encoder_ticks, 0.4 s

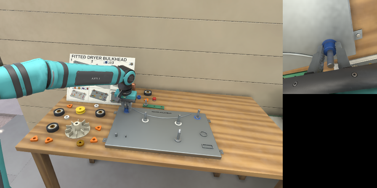R joints 14 4 103 4 65 -32, 702 -146 39, 13 4 -99, -27 96 0, 25. Camera 29 -547 595, 78 36 -50, 44 -90 4
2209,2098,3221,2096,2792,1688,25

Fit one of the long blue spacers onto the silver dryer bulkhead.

2209,2099,3222,2098,2790,1688,37
